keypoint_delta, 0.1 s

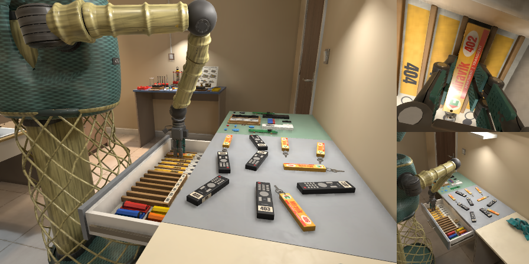R -109 498 1172, -1 100 0, 25 0 97, 30. Base. Camera 1214, 0 31 95, 100 1 0

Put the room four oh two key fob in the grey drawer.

R500503500502500508498500492 B500500500
